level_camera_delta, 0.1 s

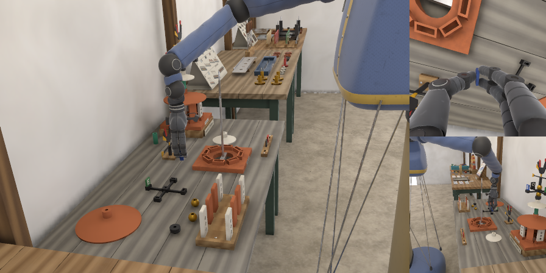R -140 684 1519, 1 100 -4, -5 -4 -100, 1, tips 0 -13 176, 15 10 178, -15 10 178. Base. Camera 784, -2 38 93, 100 6 0

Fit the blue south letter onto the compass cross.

R475509454499518500499t500509496i500493497m500494497
